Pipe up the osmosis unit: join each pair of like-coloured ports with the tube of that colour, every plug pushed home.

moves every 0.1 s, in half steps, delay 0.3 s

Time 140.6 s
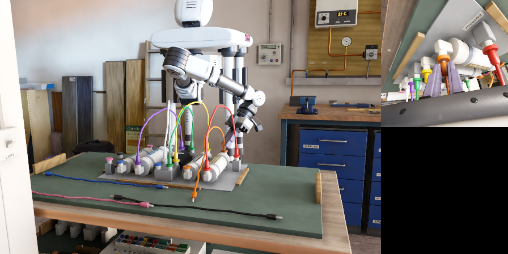C510 R532581589444577469547499412013e487498579

hold
hold
hold
hold
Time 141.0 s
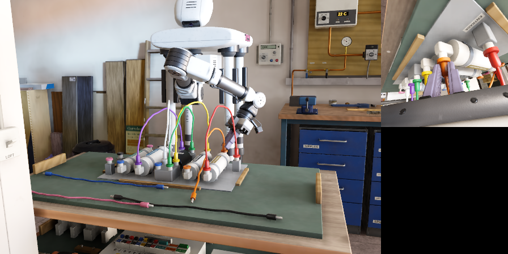C510 R532582589444577469547499412013e488498579

R500506500
R500498500
hold
hold
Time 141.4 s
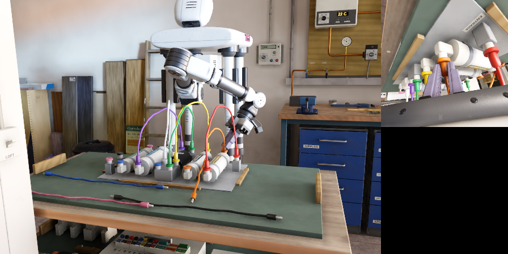C510 R532582589444577469547499412013e488498579

hold
hold
R500498500500500500513
hold
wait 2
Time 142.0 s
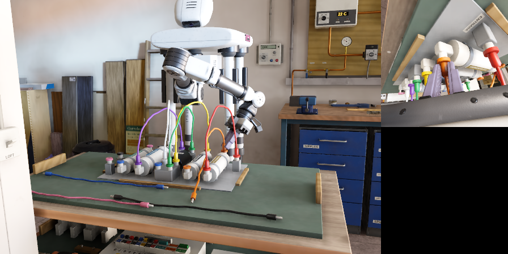C510 R532582589445578469547499412013e487498579

hold
hold
R511494501500506497500
R534482503502516493500
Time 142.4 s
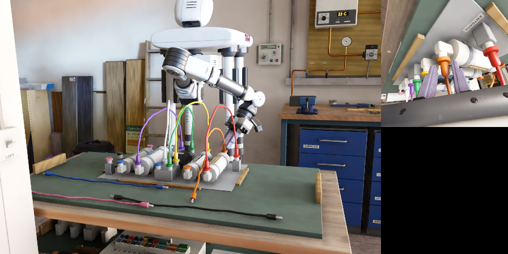C510 R532582589445578469547499412026e486498579

R550478497504524489500
R558482485504530486500
R556490470504534486500
R552496459504536486500
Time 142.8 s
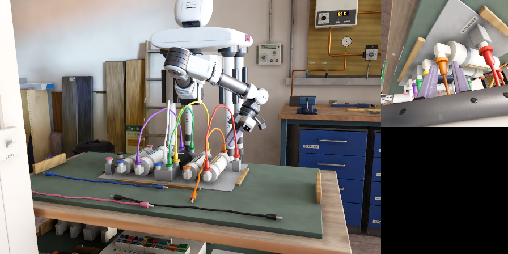C510 R536579589446580474540498409026e488498579

R541500449501536486500
R531500444501536486500
R522500439501536486500
R513500431498536486500
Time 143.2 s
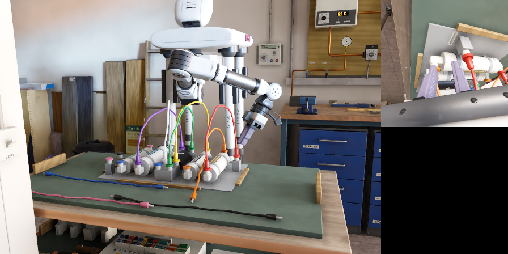C510 R548577582450586490516498401026e491500578

R503502426497534484500
R493500424497534484500
R486500422497534484500
R479500420497534484500
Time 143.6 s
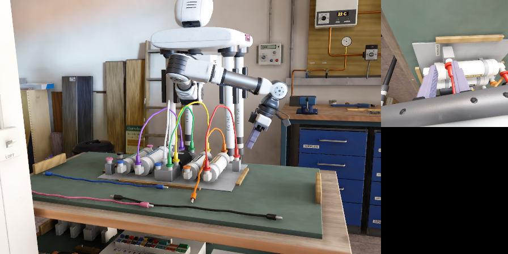C510 R552577568458591503488498401026e489504577

R472500418494534484500
R465500419493534485500
R461498420493534485500
R458500420493534485500
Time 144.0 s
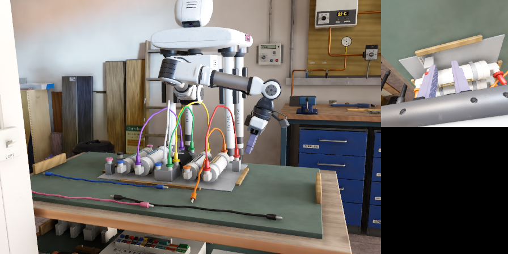C510 R548577551471595511463499407026e482507577

R455500423491534487500
R452500425491534489500
R452498431489534491500
R451500439487534490500
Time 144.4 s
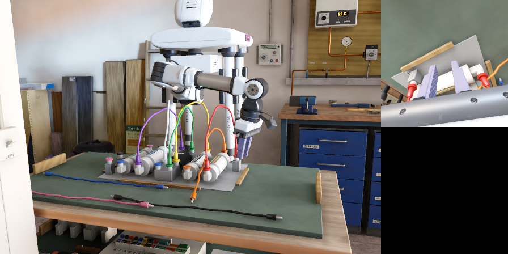C510 R540577534485598511440500420026e475510578

R453500448485534492500
R452500456485534492500
R456502467485534492500
R458504475484534493500
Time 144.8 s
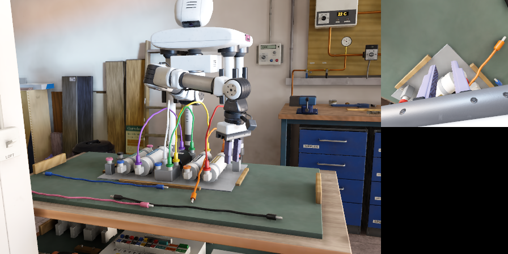C510 R530577521494600507424500435026e468511579

R459504480484534493500
R461504486481534493500
R465506490481532493500
R466506494479532494500
